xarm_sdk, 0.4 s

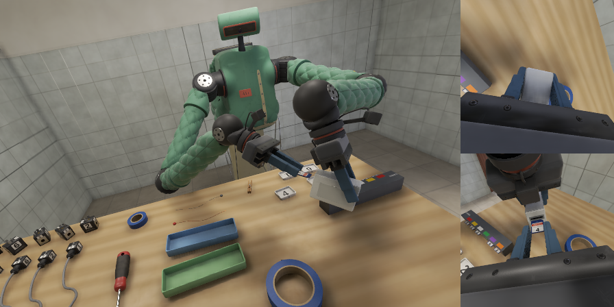R 890 -178 191, 75 55 -38, 65 -71 25, 23. L 985 -100 161, 47 12 -87, 65 -72 25, 40. Camera 1276 -397 482, -87 16 -46, 26 95 -17
right.set_servo_cartesian([889.5, -178.0, 191.3, 146.6, -62.7, 72.8])
right.set_gripper_position(178)
left.set_servo_cartesian([984.7, -100.5, 161.4, 164.0, -24.8, 49.1])
left.set_gripper_position(308)

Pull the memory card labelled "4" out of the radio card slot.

right.set_servo_cartesian([865.8, -197.7, 195.0, 146.8, -62.7, 72.7])
right.set_gripper_position(132)
left.set_servo_cartesian([984.8, -101.4, 161.7, 164.0, -24.8, 49.1])
left.set_gripper_position(201)
